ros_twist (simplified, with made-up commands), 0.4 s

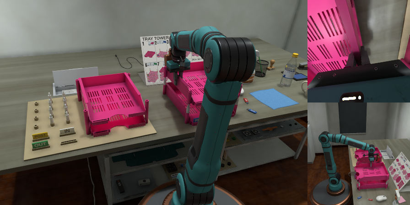R 500 -167 140, -1 -6 -100, 14 99 -6, 14. Camera -483 514 734, 75 -41 -52, -46 -89 4

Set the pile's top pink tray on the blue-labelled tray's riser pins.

twist: {linear: {x: 0.001, y: -0.001, z: -0.027}, angular: {x: 0.00, y: 0.00, z: 0.00}}
gripper: {position: 0.000}
